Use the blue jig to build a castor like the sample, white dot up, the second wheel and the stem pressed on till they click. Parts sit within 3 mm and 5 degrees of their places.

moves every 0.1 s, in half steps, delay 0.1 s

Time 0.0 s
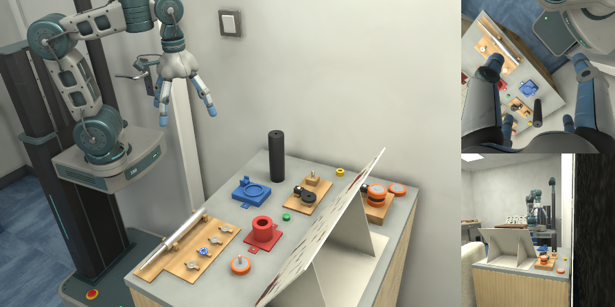C530 R456604496500600500550500587160t500407658i593500658m500593658r407500658e385548490

hold
B505500500
B518500500
B533500500
B543500499
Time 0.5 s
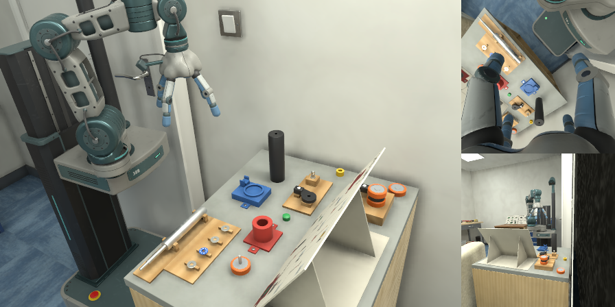C530 R462604492500600500550500587160t500407658i593500658m500593658r407500658e391548486

B545500499
B538500499
B524500500
hold
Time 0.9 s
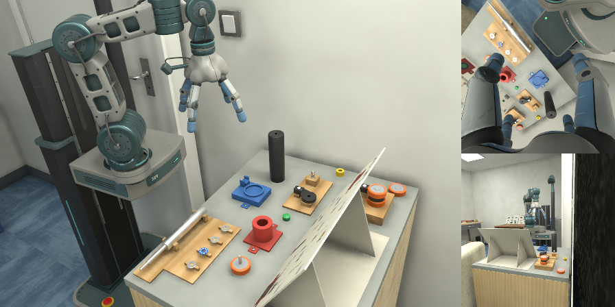C530 R477605484499600500550500587160t500407658i593500658m500593658r407500658e406548478

hold
hold
hold
hold
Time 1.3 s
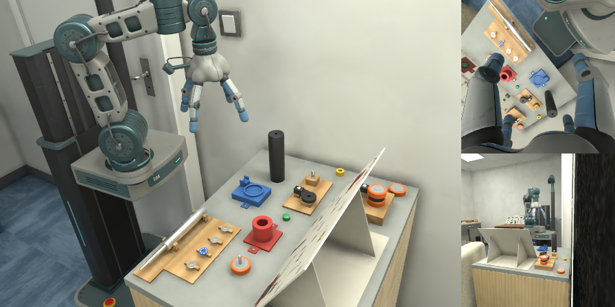C530 R476604484500600500550500587160t500407658i593500658m500593658r407500658e406548478

hold
R502506484501498494500t500509500i491500500m500491500r509500500e489506513
R507516463503496490500t500512500i488500500m500488500r512500500e480508522
R509528445503494490500t500511500i489500500m500489500r511500500
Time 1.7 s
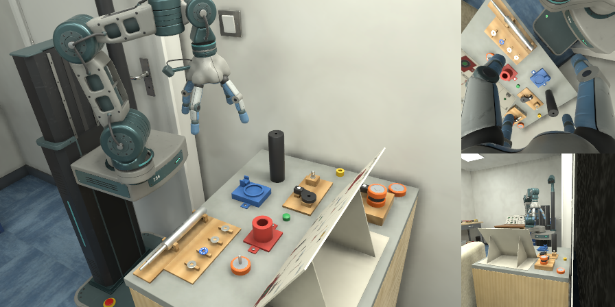C530 R477606480504600501549497587151t500415658i586500658m500586658r414500658e404549481

R513536428501494492500t500511499i490500499m500490499r510500499
R514544418499494492500t500511500i489500500m500489500r511500500
R516550416499494494500t500511500i489500500m500489500r511500500
R516554418500494496500t500512500i489500500m500489500r511500500
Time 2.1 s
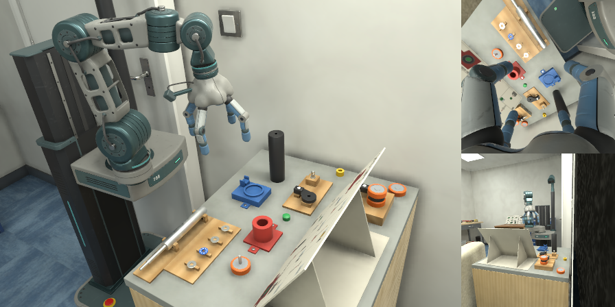C530 R480615464509600503544493590124t500429658i573500658m500573658r427500658e406548481

R516558420498496496500t500511500i489500500m500489500r511500500
R515562422498496498500t500511500i489500500m500489500r511500500
R513564422498496498500t500512500i489500500m500489500r511500500
R515566424496496500500t500512500i489500500m500489500r511500500
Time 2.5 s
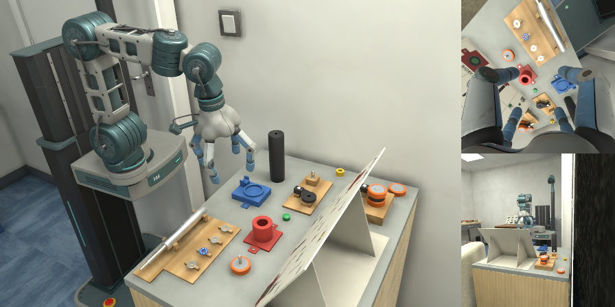C530 R484629448509599504540493591097t500444658i560500658m500560658r440500658e414547476

R515566428496496500500t500512500i488500500m500488500r512500500
R516570432496496502500t500512500i488500500m500488500r512500500
R514574432496496502500t500512500i488500500m500488500r512500500
R514576436496494504500t500513500i487500500m500487500r513500500
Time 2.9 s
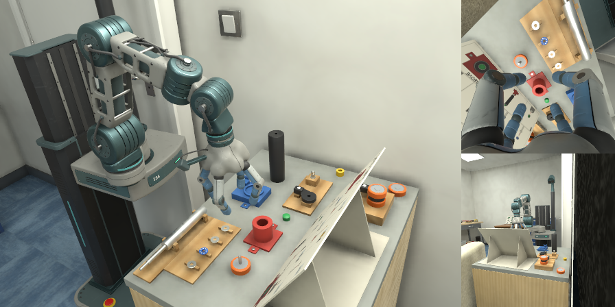C530 R487644433507600503537494593067t500460658i546500658m500546658r454500658e426550466

R512576441496496504500t500512500i487500500m500487500r513500500
R511574451495496507500t500506500i487500500m500487500r513500500
R508568461495496507500t500504498i494500498m500494498r506500498
R508554477497498506500t500515494i480500492m500480492r520500492
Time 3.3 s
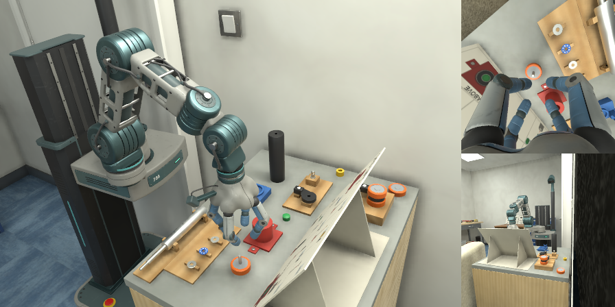C530 R489659422502600501534498594042t500471657i531500658m500531658r469500658e438556457

R505538487496498504500t500506498i491500497m500491497r509500497
R502520496t500512495i480500491m500479491r521500491
Rt500492504i507500504m500507504r493500504
hold
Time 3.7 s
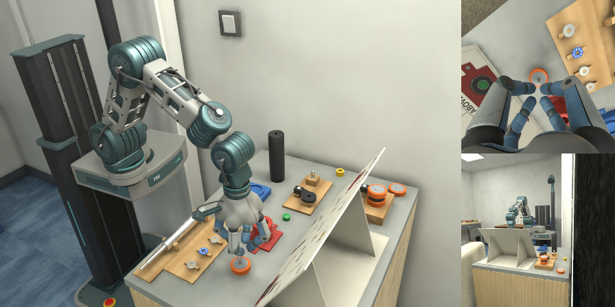C530 R489664420500600500533500594015t500481654i516500652m500516652r484500652e441558456

Rt500491504
hold
hold
R500510500
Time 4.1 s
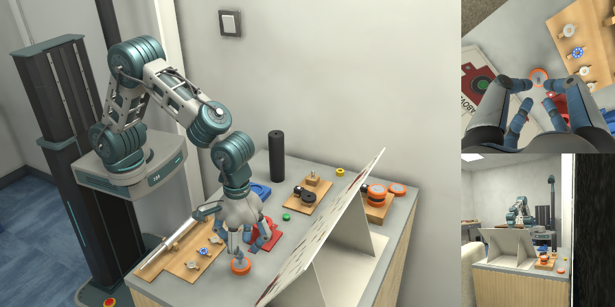C530 R489664420500600500533500594036t500472658i528500657m500528657r472500657e441558456

R500520502
R502528502500500502500
R502530502
R500528500
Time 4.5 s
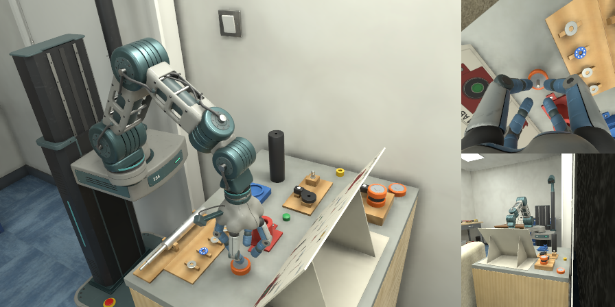C530 R489670421499600500533500594036t500472658i528500657m500528657r472500657e444560454

R498524500t500506500i494500500m500494500r506500500
R500514500t500512500i488500500m500488500r512500500
R502508500t500513500i488500500m500488500r512500500
Rt500504498i495500498m500495498r505500498
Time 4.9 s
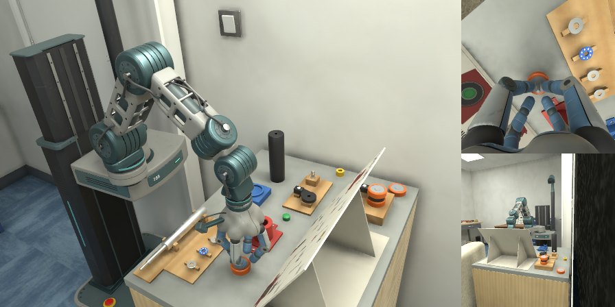C530 R489673421499600500533500594017t500483658i519500658m500518658r482500658e445561453

Rt500512493i481500490m500481490r519500490
Rt500522486i467500477m500468478r532500478
Rt500528481i460500468m500463469r538500469
Rm500467472r533500472
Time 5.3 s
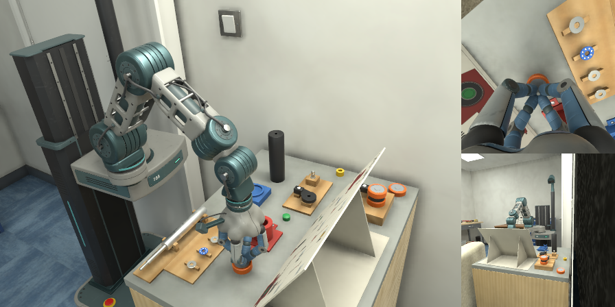C530 R489674421500600500533500594003t500487655i514500655m500508653r491500653e445562453

Rt500524484i464500472m500470475r530500475
Rt500518489i471500480m500477483r523500483
Rt500513493i478500486m500484489r516500489
R500496500t500510495i483500490m500489493r512500493
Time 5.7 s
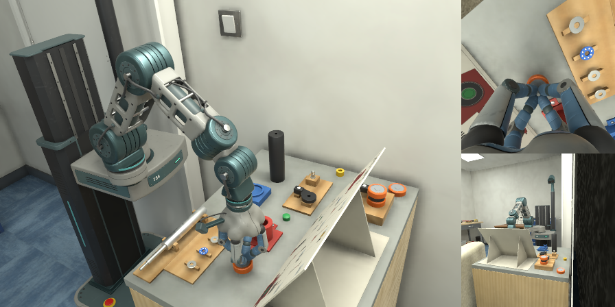C530 R489674421500600500533500594003t500487655i514500655m500509653r491500653e445561453

R498478502r512500493
R497460508500498500500m500488493
R491450527500496500500
R487450549500494500500
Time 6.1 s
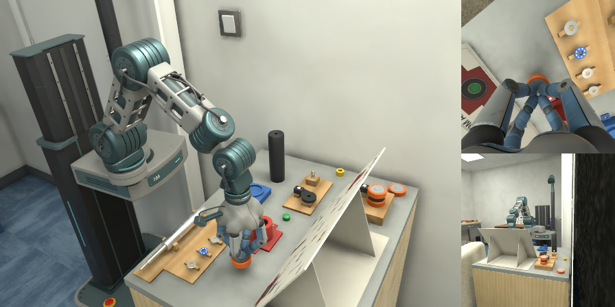C530 R489666423500600500532500595004t500486655i515500656m500509653r491500653e441558457

R483456576500492500500t500513494i480500488m500485491r515500491
R485462594500490500500t500516491i476500484m500481487r519500487
R492472603502490502500t500518489i472500481m500477484r523500484
R498478609502490502500t500521487i468500477m500474480r526500480
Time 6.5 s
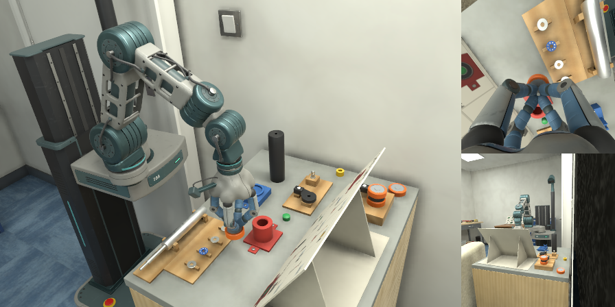C530 R486658442500600499526501597003t500487655i514500655m500509653r491500653e433551468

R506486608502490502500t500523484i464500472m500471476r530500476
R514490609502490500500t500525482i461500468m500468472r533500472
R522494608502490500500r532500472
R528498606500490502500t500525483m500468473
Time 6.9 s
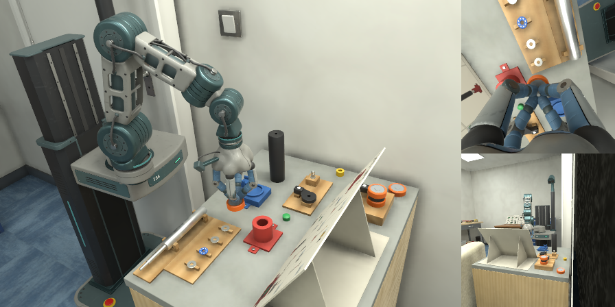C530 R488656465500600500519500598002t500487655i514500655m500508652r492500653e430548477

R536504601500490502500e530504523
R543510596502490500500
R544518584502490500500
R541526568502490500500t500522485i464500471m500471476r530500476
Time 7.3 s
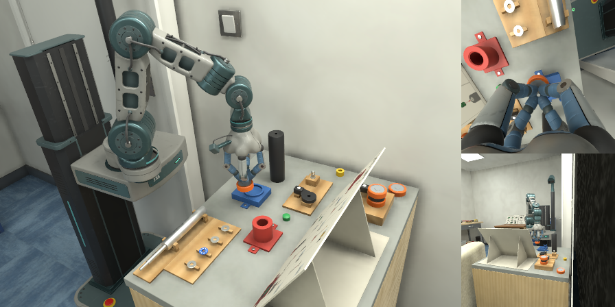C530 R497658485500600499512501599002t500488655i514500655m500508653r492500653e439550483

R528530544t500517490i470500479m500477483r523500483
R516528521502496498500t500515492i474500483m500480487r520500487
R507516507t500518490i470500479m500476483r524500483
Rt500516491i474500482m500480486r520500486
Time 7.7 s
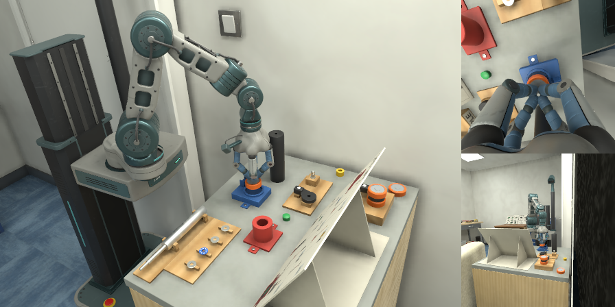C530 R501663492500600500508500600003t500487655i514500655m500509653r491500653e446551485

R498500500500500500500t500515491i475500483m500481487r519500486
Rt500510495i482500490m500488493r512500493
hold
Ri482499489r512500492
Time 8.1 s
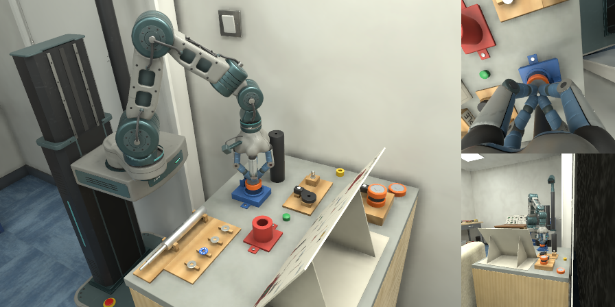C530 R501663492500600500508500600004t500486656i515500656m500509653r491500654e446551485

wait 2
R500502500
R500506500
R498510498
R498512498
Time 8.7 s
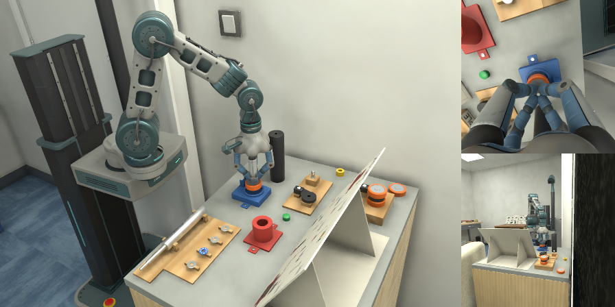C530 R501664492500600500508500600004t500486656i515500656m500509653r490500653e447551485

R498512500
R500510500
R500510500
R500510500
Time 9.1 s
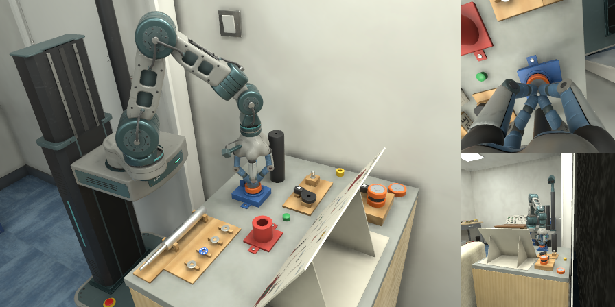C530 R501667492500600500508500600004t500486656i515500656m500509653r490500653e449552486

R500512500
hold
Rt500509496i484499491m500489494r511500494
Rt500504498i493500496m500496497r505500497
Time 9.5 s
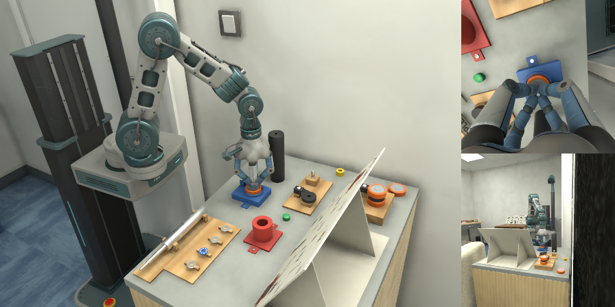C530 R501668492500600500508500600004t500486656i515500656m500509654r490500654e450552486

R500500500t500499500i501500500m500501500r499500500
Rt500497500i503500500m500503500r497500500
Rt500496500i504500500m500504500r496500500
Rt500493500i507500500m500508501r492500501
R500498500t500492501i506500501m500509502r491500502
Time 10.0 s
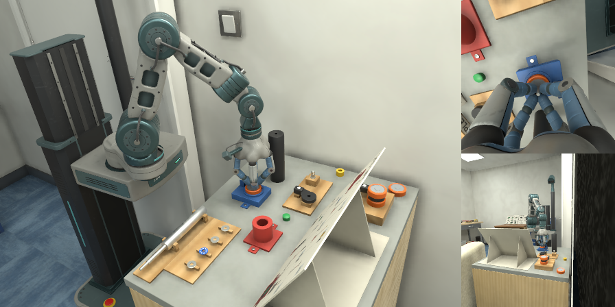C530 R501669492500600500508500600012t500482656i519500656m500514654r486500654e450552486

Rt500495501m500508503r492500503
R500484500i502500501m500506502r495500502
R500464500
R505450489500504500500m500502501r498500501
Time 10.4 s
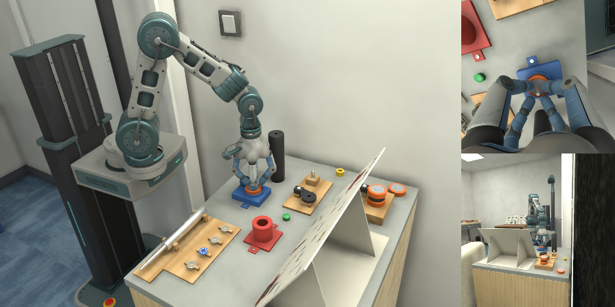C530 R501666492500600500508500600028t500476657i524500657m500523657r477500657e447551485

R514446475500508500500t500496500i505500500m500505500r495500500
R532456455500512502500t500484500i516500500m500516500r483500500
R550468439500514502500t500483500i518500500m500518500r482500500
R572486435500518500500
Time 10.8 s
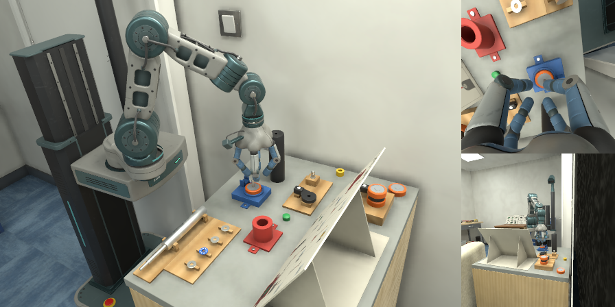C530 R505656485500600500514500599048t500466657i533500657m500533657r467500657e446551483

R589502441500518500500t500495500
R599516460498520500500
R605526482498520500500
R594536499498518498500
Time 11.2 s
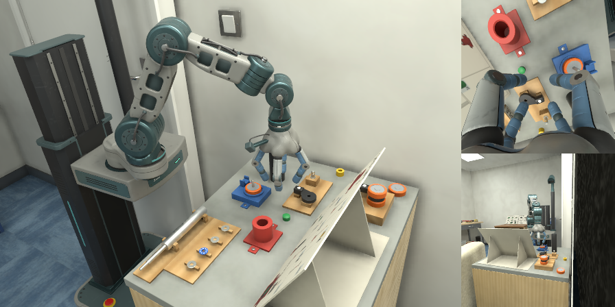C530 R524657474499600500528500596066t500458657i543500657m500542657r458500657e464559481

R579544509500514498500
R551542511500510496500
R527536509500506496500
R509522507
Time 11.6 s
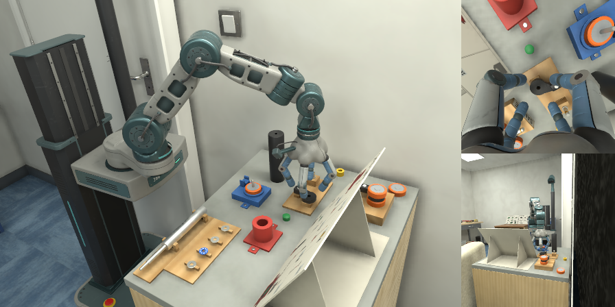C530 R539665475499600500537500593066t500458657i543500657m500543657r458500657e476566482

R504508504
hold
hold
hold
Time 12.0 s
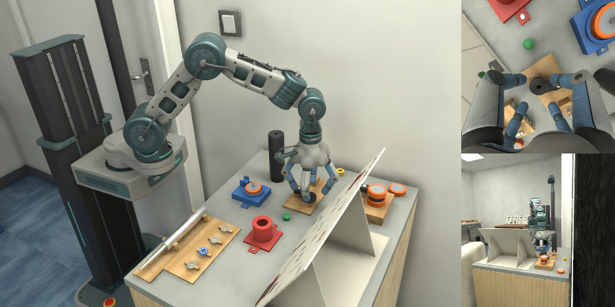C530 R540667476500600500537500593066t500458657i543500657m500543657r458500657e477566482

R498514502500502500500
R498528502
R500534502
R500530502t500505500i494500500m500495500r505500500
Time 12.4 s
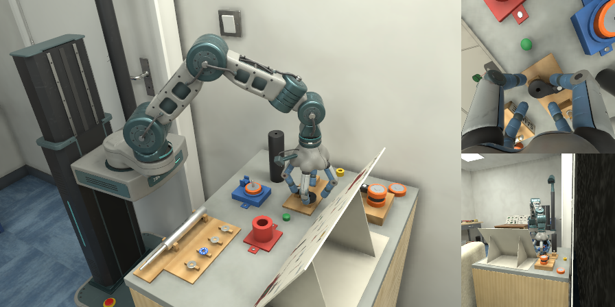C530 R539672476500600500538500592066t500458657i543500657m500543657r458500657e478568482

R500520500498500500500t500511500i488500500m500489500r511500500
R500508500t500512500i488500500m500489500r511500500
R500502500500500500500t500511500i489500500m500488500r511500500
Rt500507497i489500496m500489496r511500496
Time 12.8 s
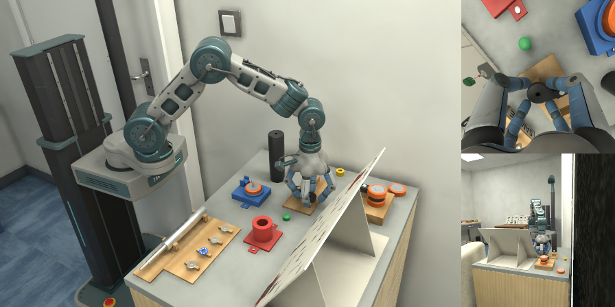C530 R539674476500600500538500592042t500470657i531500657m500531657r469500657e480569483

Rt500499500i499500500m500501500r503500500
Rt500510496i485500494m500485494r513500495
Rt500522491i468500484m500468484r530500485
Rt500531483i455500470m500454470r543500471
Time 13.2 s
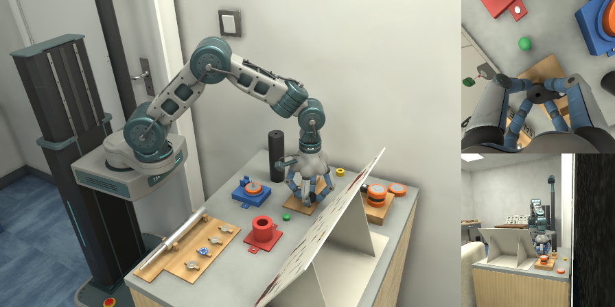C530 R539674476500600500538500592037t500473656i528500657m500529657r473500657e480569483

R500496500i455500469
R498480500m500456470
R494460499
R477444494
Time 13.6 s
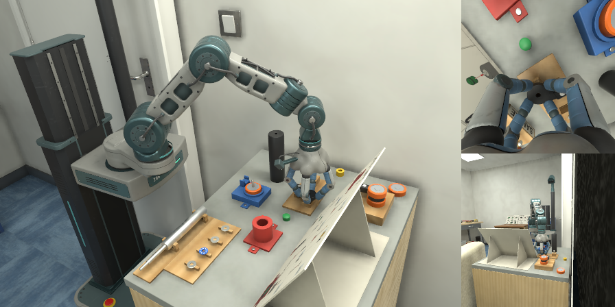C530 R539670476500600500538500592036t500474656i528500657m500528657r474500656e478567483

R459440488
R435444488
R415452492
R402464507
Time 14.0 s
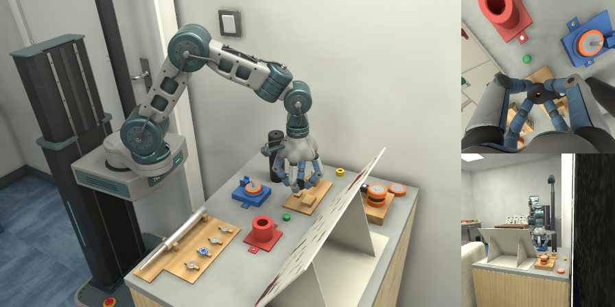C530 R526659474501600500538500592036t500474656i528500657m500528657r474500656e463558481

R400476524
R408488545
R417500558
R435514560
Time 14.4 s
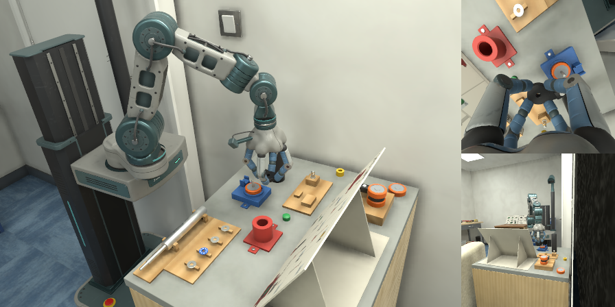C530 R506655482501600500538500592036t500474656i528500657m500528657r474500656e445550483

R455526555
R475530537
R490526519
R497516506m501456470r540500472
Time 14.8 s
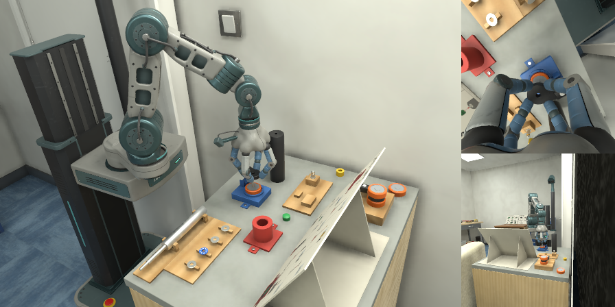C530 R500661490500600500538500592036t500474656i528500657m500528657r474500656e444550486

R498506502m501456470
Rm502456470
Rt500528484m502456470
Rm502456470
Rm502456470
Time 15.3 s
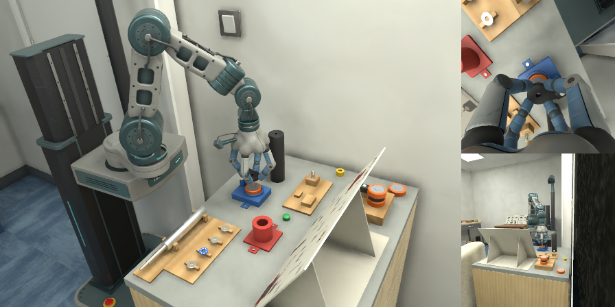C530 R500662490500600500538500592036t500474656i528500657m500528657r474500656e445550486

Rm502456470
Rm502456470
Rm502456470
R500504500500498500500i455500468m502456470r540500473
R500508500502496500500m502456470
R500512500m502456470
R500512500502498500500m502456470
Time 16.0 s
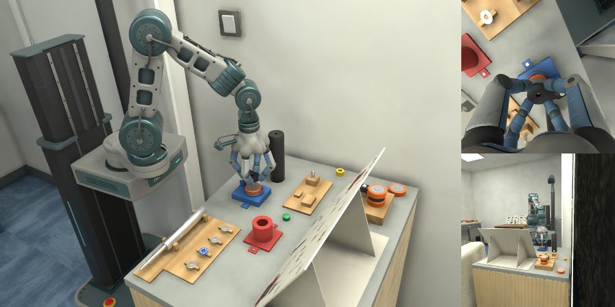C530 R500663490500600501537499593036t500474656i528500657m500528657r474500656e446550486

R500510500502498500500m502456470
R500510500m503456470
R498512500m503456470
R500512500m503456470
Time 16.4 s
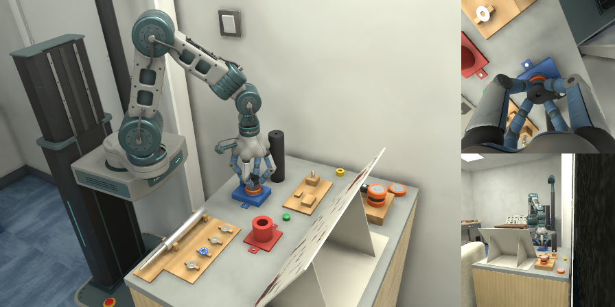C530 R499666490500600502536499593036t500474656i528500657m500528657r474500656e447551486

R500510500m503456470
R500510500m503456470
R500512500m503456470
R500512500m503456470
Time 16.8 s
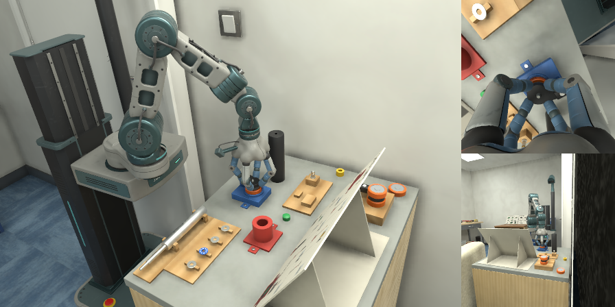C530 R499668491500600502536499593036t500474656i528500657m500528657r474500656e449551486

R500510500m503456470
R500506500m503456470
Rt501525487i458501472m503459474r537501477
Rt500512495i479500490m502480491r518500492
R500500500t500499500i501500500m500501500r499500500
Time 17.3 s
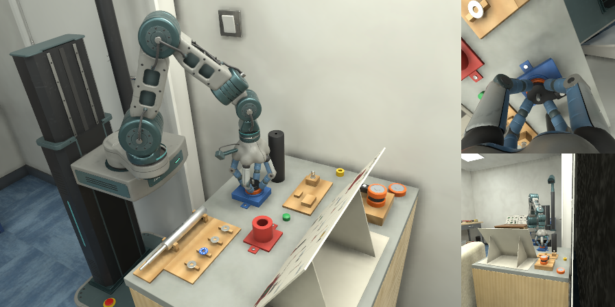C530 R499670491500600502536499593036t500474656i528500657m500529657r474500656e450552486

Rt500497500i503500500m500502500r498500500
Rt500496500i504500500m500504500r496500500
Rt500493500i506500500m500506500r493500500
Rt500493501i506500500m500506500r492500500
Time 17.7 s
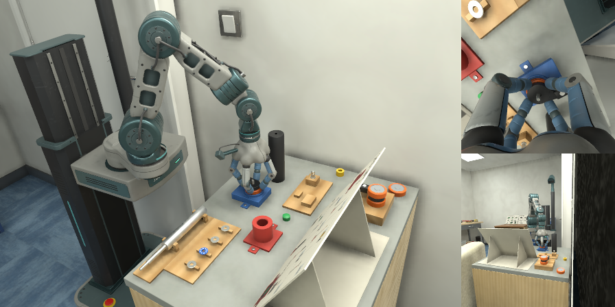C530 R499670491500600502536499593044t500469656i532500657m500533657r470500657e450552486

R500498500i504500500m500503500r494500501
R500484500i501500500
R500466500
R505450493498496496500
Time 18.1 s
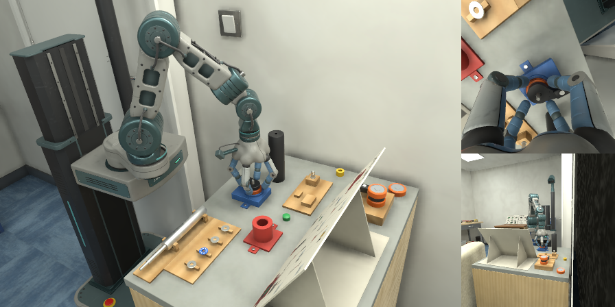C530 R499668491500600502536499593054t500463657i537500657m500537657r463500657e448551486

R516442482497490494500t500501500i498500500m500498500r502500500
R537440468497486492500t500511500i489500500m500489500r512500500e476498484
R560442454495484490500i489500500r512500500
R575448447493482489500t500511500i488500500m500489500r512500500
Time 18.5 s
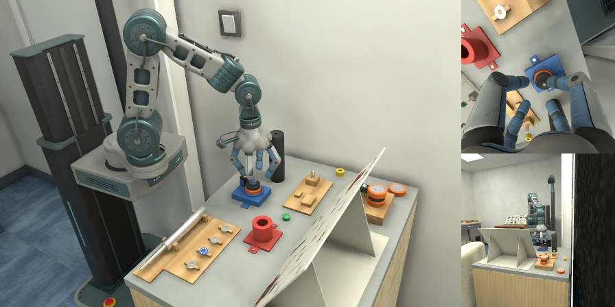C530 R505655486505600500528499596042t500470657i531500657m500531657r469500658e442550483

R585456448493482487500t500511500i488500500m500489500r512500500
R592466451493482487500t500511500i488500500m500489500r512500500
R596472455491480487500t500505500i493500500m500490500r506500500
R601478464491480487500t500505500i495500500m500495500r505500500
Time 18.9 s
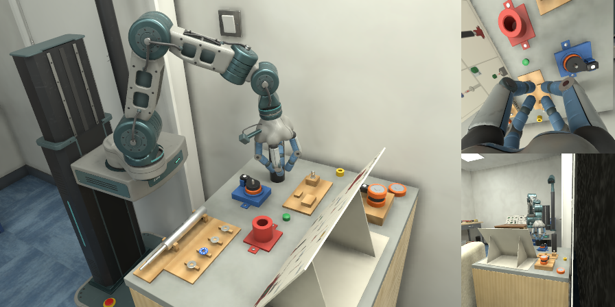C530 R524646474514599496515502599016t500483657i517500658m500518657r483500658e451553482

R606484470491482487500t500502500i498500499m500498499r503500499
R608492476489482487500t500510495i485500492m500487492r516500491
R611500483489480487500t500503499i496500498m500496498r505500498
R610506494489480487500t500507496i488500494m500488494r512500494
